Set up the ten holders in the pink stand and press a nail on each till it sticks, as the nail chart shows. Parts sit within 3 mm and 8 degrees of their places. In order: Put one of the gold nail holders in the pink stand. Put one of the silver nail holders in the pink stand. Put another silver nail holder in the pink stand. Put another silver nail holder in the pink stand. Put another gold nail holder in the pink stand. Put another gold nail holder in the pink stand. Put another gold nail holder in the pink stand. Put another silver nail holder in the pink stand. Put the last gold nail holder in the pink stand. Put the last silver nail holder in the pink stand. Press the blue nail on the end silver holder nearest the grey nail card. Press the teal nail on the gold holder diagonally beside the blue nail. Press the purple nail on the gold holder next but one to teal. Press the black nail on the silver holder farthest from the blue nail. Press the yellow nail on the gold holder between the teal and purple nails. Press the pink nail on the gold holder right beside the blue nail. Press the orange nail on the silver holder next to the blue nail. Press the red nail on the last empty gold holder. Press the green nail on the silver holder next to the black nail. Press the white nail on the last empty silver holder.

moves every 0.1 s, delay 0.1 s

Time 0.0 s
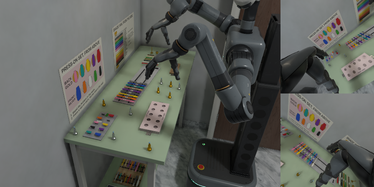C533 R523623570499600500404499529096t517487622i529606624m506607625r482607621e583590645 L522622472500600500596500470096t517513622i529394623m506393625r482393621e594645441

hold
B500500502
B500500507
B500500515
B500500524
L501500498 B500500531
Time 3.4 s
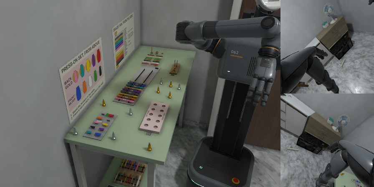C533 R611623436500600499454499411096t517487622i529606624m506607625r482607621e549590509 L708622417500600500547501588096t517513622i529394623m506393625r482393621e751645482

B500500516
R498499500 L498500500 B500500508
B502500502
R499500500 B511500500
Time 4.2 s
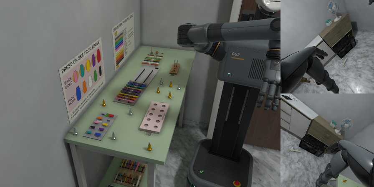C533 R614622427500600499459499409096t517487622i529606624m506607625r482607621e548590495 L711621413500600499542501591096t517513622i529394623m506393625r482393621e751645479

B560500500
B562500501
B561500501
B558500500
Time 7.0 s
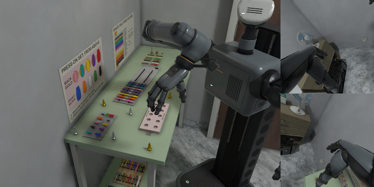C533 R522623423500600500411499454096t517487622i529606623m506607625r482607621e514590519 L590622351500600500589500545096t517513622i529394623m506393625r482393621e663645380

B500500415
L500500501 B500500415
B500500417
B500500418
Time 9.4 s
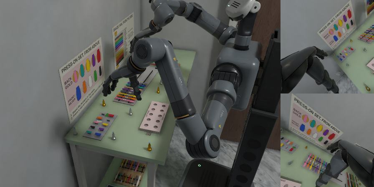C533 R501623534499600500410499544096t517487622i529606623m506607625r482607621e573590598 L483622437500600500589500455096t517513622i529394623m506393625r482393621e550645395

hold
hold
hold
Rr501487501
Rr503461495
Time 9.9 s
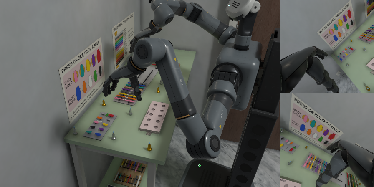C533 R501623534499600500410499544096t517487622i529606623m506607625r482606621e572590598 L484622437500600500589500455096t517513622i529394623m506393625r482393621e550645395

Rr505440469
Rr503450452
Rr501477454
hold
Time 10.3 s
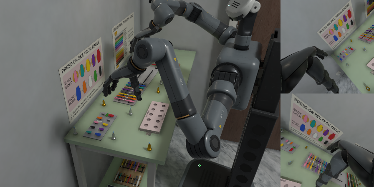C533 R501623534499600500410499544096t517487622i529606623m506607625r487541583e572590598 L484622437500600500589500455096t517513622i529394623m506393625r482393621e550645395

hold
R505508505t500501500i500499500m500499500
R510518511500499500500t500506502i499494501m500493500
R516529517500498500500t500512502i499489501m500488500
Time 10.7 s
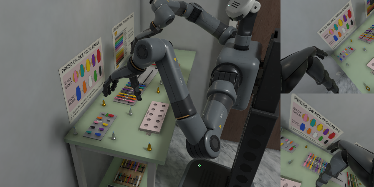C533 R502625536499600500410499544096t517487622i529605624m506606625r487540567e573591599 L484622437500600500589500455096t517513622i529394623m506393625r482393621e550645395

R521537522500497500500t500514501i499486501m500488500
R525544526500497499500t500511500i499488500m500488500
R527549528500497499500t500509499i499489500m500488500
R527551529500497499500t500511500i499489500m500488500
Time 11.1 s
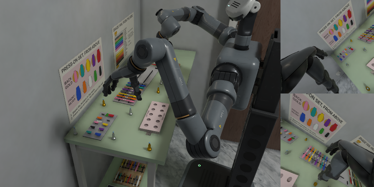C533 R511642546499600500408499540070t517503624i527588625m506590625r487540567e581598611 L484622437500600500589500455096t517513622i529394623m506393625r482393621e550645395

R526550528500497499500t500513500i499488500m500488500
R523546524t500512500i499488500m500488500
R518540518500498500500t500510500i499488500m500488500
R513533512t500509500i499494500m500489500
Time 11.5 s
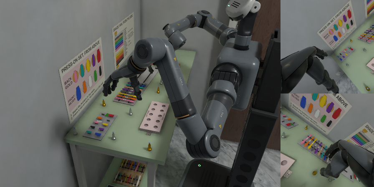C533 R522663557500600500407500537040t517517624i526573625m506575625r487540567e594606622 L484622437500600500589500455096t517513622i529394623m506393625r482393621e550645395

R508528508t500509500i499495500m500495500
R505525506t500500499
R503524504t500504499i500495499m500497499r500500498
R502522502t500499500i500499500m500499500r500499500
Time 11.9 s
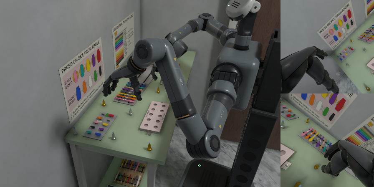C533 R525676560500600500407500536026t517524623i525567625m506567625r487540567e599612625 L484622437500600500589500455096t517513622i529394623m506393625r482393621e550645395

R501518501t500504500i500498500m500498500r500500499
R501511500t500507499i500497499m500497499r500500498
Rt500500501i500501500m500499500r500500501
R500500500t500499500m500501500
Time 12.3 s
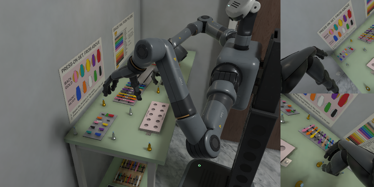C533 R526682561500600500407500536018t517529623i525563624m506564624r487540565e598615625 L484622437500600500589500455096t517513622i529394623m506393625r482393621e550645395

Rt500498501
hold
hold
R499508500
R499516500
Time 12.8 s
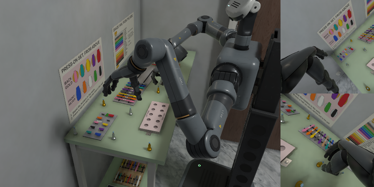C533 R525682561500600500407500536022t517527624i525566625m506566624r487540567e598615625 L484622437500600500589500455096t517513622i529394623m506393625r482393621e550645395

R499519499
R499517500
R500515500
R501513500
